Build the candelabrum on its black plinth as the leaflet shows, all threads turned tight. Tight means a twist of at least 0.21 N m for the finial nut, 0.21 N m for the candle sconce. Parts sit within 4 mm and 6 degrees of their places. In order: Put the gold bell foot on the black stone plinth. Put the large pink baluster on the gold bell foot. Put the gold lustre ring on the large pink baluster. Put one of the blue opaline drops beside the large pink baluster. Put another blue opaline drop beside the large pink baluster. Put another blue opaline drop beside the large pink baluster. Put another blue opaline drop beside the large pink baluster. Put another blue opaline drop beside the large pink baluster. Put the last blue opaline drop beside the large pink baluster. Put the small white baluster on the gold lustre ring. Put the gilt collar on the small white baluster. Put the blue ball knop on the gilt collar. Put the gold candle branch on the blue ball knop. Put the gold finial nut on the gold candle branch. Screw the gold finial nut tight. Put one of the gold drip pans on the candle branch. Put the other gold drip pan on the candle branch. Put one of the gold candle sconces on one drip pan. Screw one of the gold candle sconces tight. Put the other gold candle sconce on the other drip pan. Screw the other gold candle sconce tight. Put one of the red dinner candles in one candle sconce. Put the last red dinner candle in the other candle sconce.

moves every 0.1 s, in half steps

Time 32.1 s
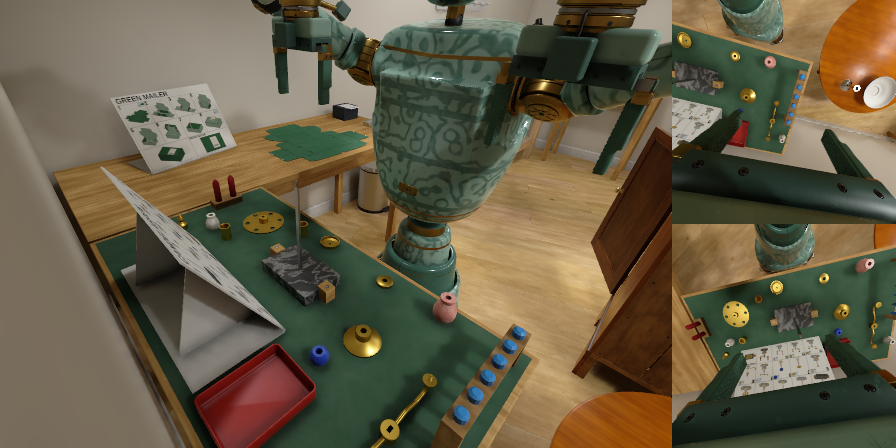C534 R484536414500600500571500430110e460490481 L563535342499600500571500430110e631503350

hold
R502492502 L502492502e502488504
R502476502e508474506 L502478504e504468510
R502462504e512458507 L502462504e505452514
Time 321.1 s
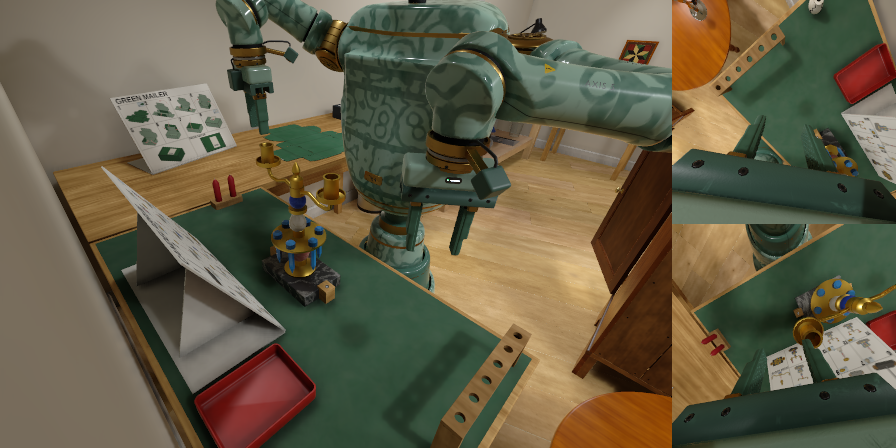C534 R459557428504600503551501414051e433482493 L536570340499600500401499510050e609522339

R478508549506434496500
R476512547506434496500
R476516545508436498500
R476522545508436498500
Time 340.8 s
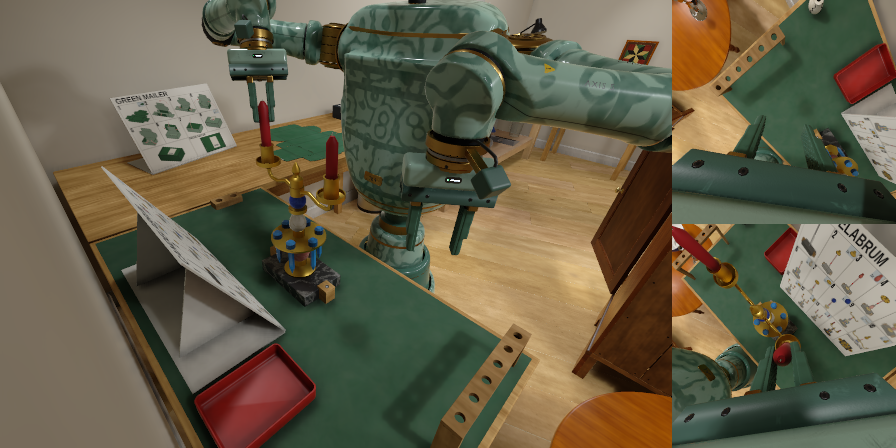C534 R464549417509593464403500476020e424510498 L536570340499600500401499510050e609522339

R502500502
hold
R502502500
R500514500
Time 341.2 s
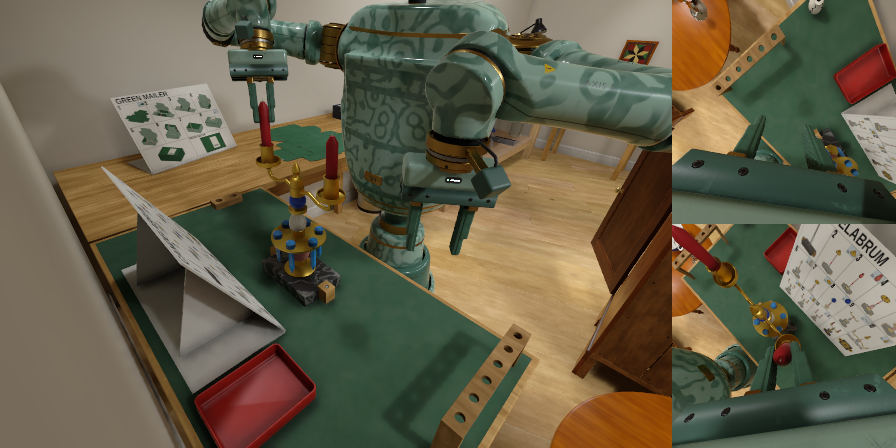C534 R464550418508593464403500476020e424510498 L536570340499600500401499510050e609522339

R500526500
R502522500
R502510502500500500521
hold
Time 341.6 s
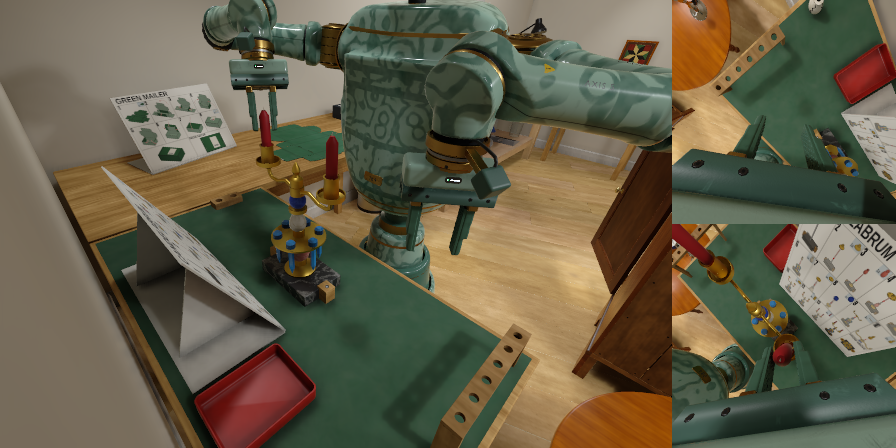C534 R464554418509593465403500476040e423512498 L536570340499600500401499510050e609522339

R500500500
hold
hold
hold
R498472510
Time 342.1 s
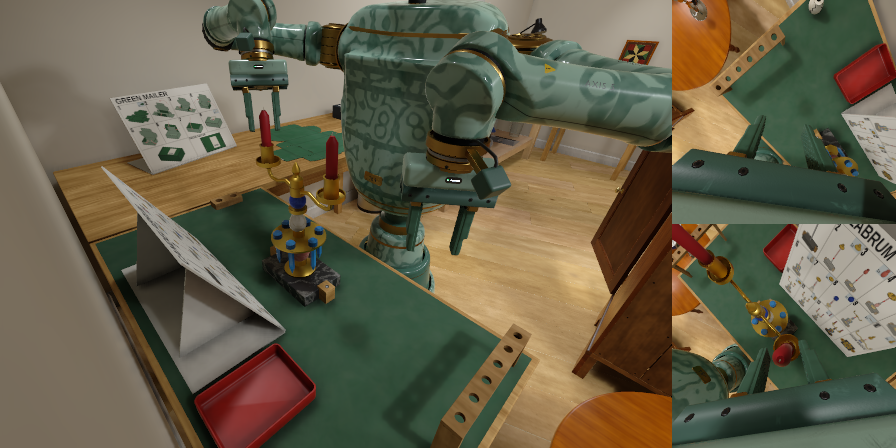C534 R464554417509593465403500476041e423513498 L536570340499600500401499510050e609522339

R495446520
R487438529500502502500
R478442535500508502500
R454460546502516500500
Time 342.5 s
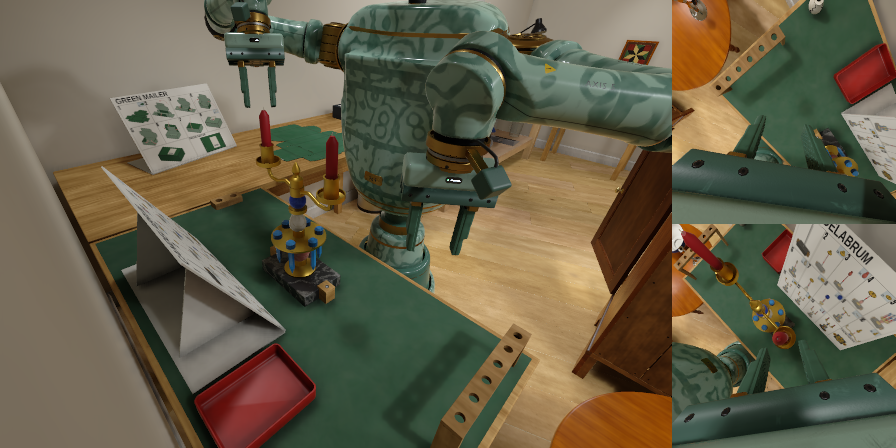C534 R461542423507593464402499479041e424506505 L536570340499600500401499510050e609522339

R431478557504524500500
R419484566504530500500
R417484568504532502500
R429486560504528502500
